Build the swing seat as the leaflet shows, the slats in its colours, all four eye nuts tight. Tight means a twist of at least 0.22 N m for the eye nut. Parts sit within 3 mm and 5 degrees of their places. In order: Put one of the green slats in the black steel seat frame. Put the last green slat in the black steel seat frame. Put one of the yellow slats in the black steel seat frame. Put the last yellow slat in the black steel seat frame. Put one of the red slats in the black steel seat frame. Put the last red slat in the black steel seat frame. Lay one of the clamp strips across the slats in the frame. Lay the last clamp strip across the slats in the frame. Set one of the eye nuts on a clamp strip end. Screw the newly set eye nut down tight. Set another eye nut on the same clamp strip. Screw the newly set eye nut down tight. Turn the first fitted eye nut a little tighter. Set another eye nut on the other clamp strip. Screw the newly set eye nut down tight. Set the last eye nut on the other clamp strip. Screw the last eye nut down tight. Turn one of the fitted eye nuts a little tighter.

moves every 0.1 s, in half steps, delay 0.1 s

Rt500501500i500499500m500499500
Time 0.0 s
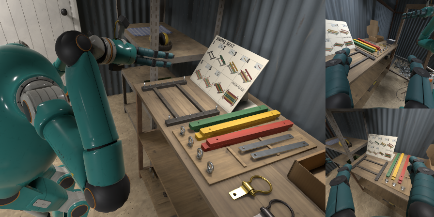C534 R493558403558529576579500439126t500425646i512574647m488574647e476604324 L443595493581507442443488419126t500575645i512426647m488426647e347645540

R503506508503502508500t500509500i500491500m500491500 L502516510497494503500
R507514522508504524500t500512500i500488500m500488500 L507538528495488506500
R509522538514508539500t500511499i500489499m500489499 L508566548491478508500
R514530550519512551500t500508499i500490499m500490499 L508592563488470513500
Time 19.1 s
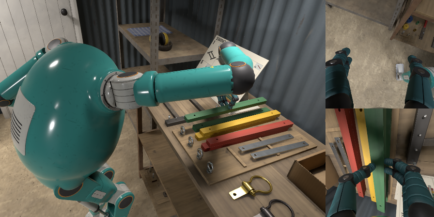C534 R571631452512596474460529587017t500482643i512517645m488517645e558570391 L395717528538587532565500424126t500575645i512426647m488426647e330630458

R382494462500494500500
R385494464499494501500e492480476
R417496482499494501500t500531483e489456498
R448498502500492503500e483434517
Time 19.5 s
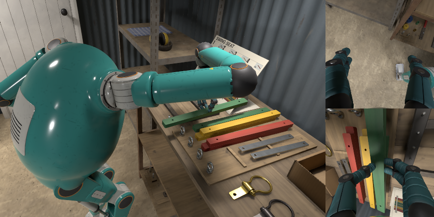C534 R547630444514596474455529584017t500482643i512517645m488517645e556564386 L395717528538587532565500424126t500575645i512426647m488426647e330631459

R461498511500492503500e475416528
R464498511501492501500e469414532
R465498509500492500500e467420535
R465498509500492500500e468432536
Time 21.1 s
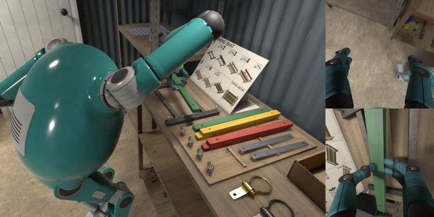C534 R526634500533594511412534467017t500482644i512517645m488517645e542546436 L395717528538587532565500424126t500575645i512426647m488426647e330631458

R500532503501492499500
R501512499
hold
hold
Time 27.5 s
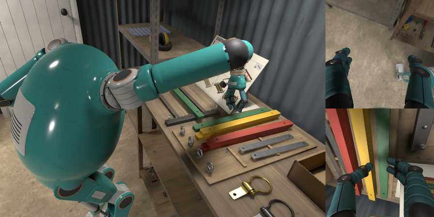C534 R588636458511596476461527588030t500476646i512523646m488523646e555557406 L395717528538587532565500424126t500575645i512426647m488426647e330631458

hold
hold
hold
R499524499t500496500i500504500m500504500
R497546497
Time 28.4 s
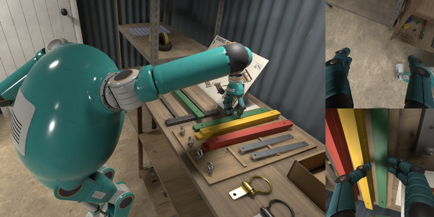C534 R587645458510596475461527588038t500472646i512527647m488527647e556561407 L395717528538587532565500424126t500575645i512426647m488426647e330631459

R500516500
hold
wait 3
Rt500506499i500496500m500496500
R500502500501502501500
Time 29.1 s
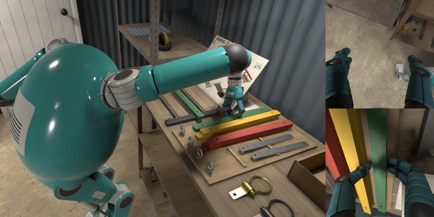C534 R587648458510596475461527588037t500472646i512527646m488527646e556562408 L395717528538587532565500424126t500575645i512426647m488426647e330631459

Rt500506500i500496500m500496500
Rt500499500i500496500m500496500
Rt500499500i500499500m500501500
Rt500513495i500491497m500491497
Rt500528488i500482493m500481493
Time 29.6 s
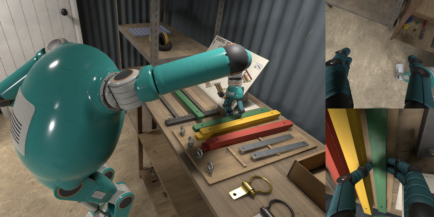C534 R587648458509597476461526588031t500475646i512523646m488523646e557562408 L395717528538587532565500424126t500575645i512426647m488426647e330631459

Rt500535481i500474489m500474489
Rt500533483
R501502499t500527486m500477491
R501492499t500528485i500477491
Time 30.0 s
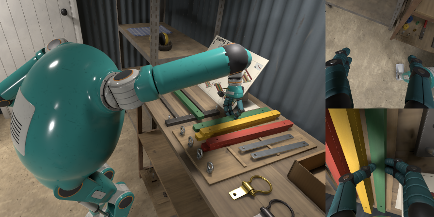C534 R587648458510596476461526588017t500484643i512518645m488518645e556562408 L395717528538587532565500424126t500575645i512426647m488426647e330631458

R499476499
R494450498i500479491
R490434496
R489436498
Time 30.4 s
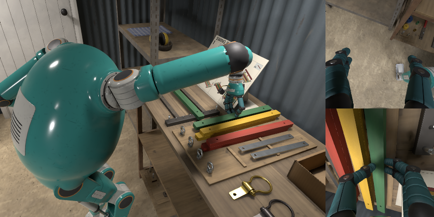C534 R587640458510597476461526588017t500483643i512517645m488517645e555558405 L395717528538587532565500424126t500575645i512426647m488426647e330631458

R491446498
R496470499
R499490499
hold
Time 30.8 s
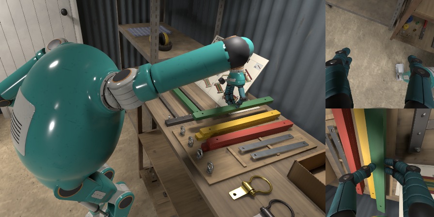C534 R585631457510597476461526588017t500483644i512517645m488517645e554555403 L395717528538587532565500424126t500575645i512426647m488426647e330631458

hold
hold
R468498491500498500500
R434496478500496500500t500530483i500479492m500479492
R406494467500496500500t500529484i500478491m500478491e487476448
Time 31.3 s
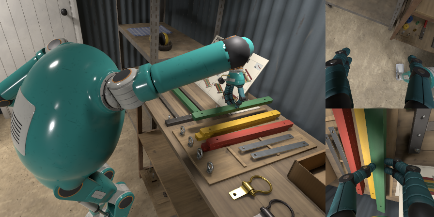C534 R580631456510596476460526588017t500483644i512517645m488517645e554553399 L395717528538587532565500424126t500575645i512426647m488426647e330631459

R389496460500496500500e486476447
R381496459500494500500e486482450
R379496465500494500500
R380498484499490501500
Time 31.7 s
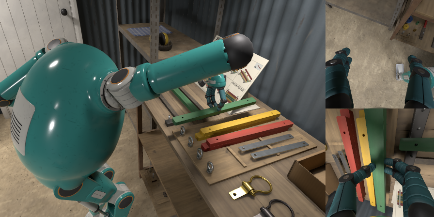C534 R557630447512596476457527586017t500483644i512517645m488517645e551549388 L395717528538587532565500424126t500575645i512426647m488426647e330631459

R386496511499480501500
R409498539499456499500
R434500562497434497500e491472586
R451504582496424496500e487474598
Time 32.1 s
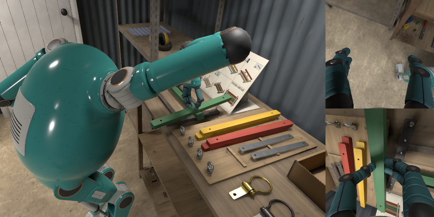C534 R535630450519596479437528573017t500482644i512517645m488517645e549544400 L395717528538587532565500424126t500575645i512426647m488426647e330631458

R459504597497422495500e483486603
R465504605498422496500e482496596
R468502608498422496500e480500586
R468502608500422494500e478506579
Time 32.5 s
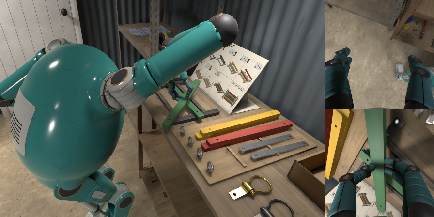C534 R527631471531595492409532525017t500482644i512517645m488517645e545542422 L395717528538587532565500424126t500575645i512426647m488426647e330631458

R469506604500424494500e480512571
R474510589498432496500e485516556
R480516573498442496500e488516543
R490532542500462497500
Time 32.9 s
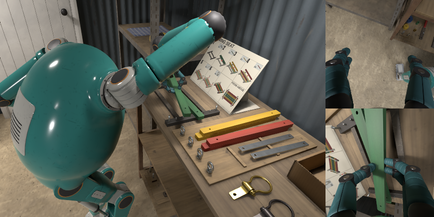C534 R520633493534594508410535473017t500482644i512517645m488517645e541546435 L395717528538587532565500424126t500575645i512426647m488426647e330631458

R497540516503482500500
R500530500503494500500
hold
hold
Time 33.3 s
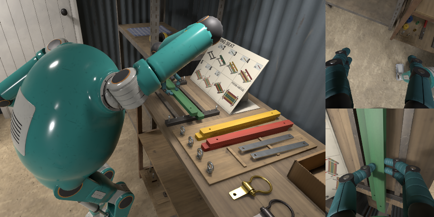C534 R519640497533593514415536462017t500482644i512517645m488517645e542549438 L395717528538587532565500424126t500575645i512426647m488426647e330631458

hold
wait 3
R500502500
R501506501
R504510501
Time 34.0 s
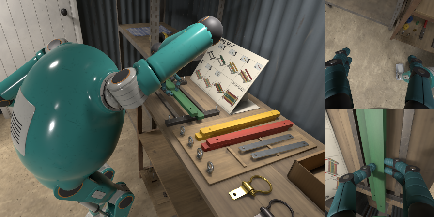C534 R519640497533593514415536462017t500482644i512517645m488517645e542550438 L395717528538587532565500424126t500575645i512426647m488426647e330631458

R504510501
R501510501
R500510500
R500508500
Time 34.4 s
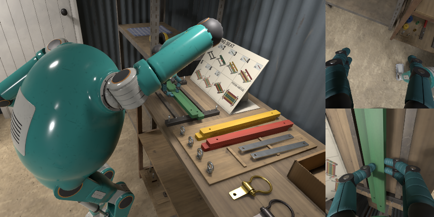C534 R520642497533593514415536462017t500482644i512517645m488517645e543551438 L395717528538587532565500424126t500575645i512426647m488426647e330631458

R500508500
R500508500
R500508500
R500508500
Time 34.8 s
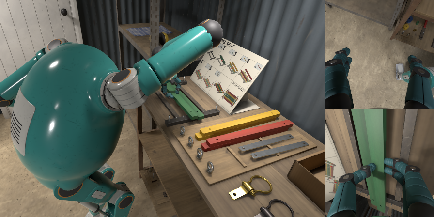C534 R520644497533593514415536462017t500482644i512517645m488517645e543552439 L395717528538587532565500424126t500575645i512426647m488426647e330631458

R500510500
R501510499
R500508500
R500508500
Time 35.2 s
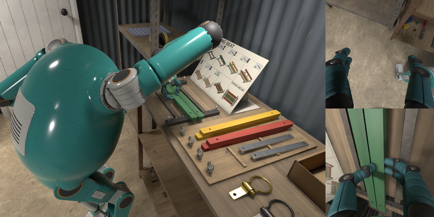C534 R520646497533593514415536462017t500483644i512517645m488517645e543553440 L395717528538587532565500424126t500575645i512426647m488426647e330631458

R500500500
hold
hold
hold
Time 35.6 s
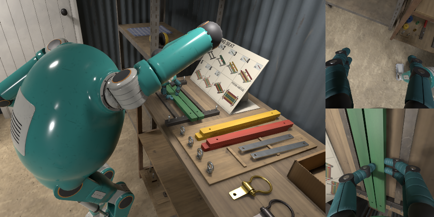C534 R520646497533593514415536462019t500482644i512518645m488518645e543554440 L395717528538587532565500424126t500575645i512426647m488426647e330631458

hold
hold
Rt500523488i500483493m500483493
Rt500508497i500494498m500494498
Rt500499500i500501500m500501500
Rt500498500i500502500m500502500
R503500500t500498500
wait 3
R500500500
Rt500499500
R500496500
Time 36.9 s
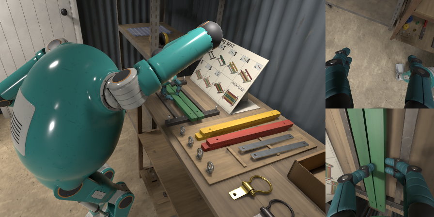C534 R520646497533593514415536462022t500480644i512520645m488520645e543553440 L395717528538587532565500424126t500575645i512426647m488426647e330631458

R500492500
R503480500
R508450497499498499500
R519426488501490496500
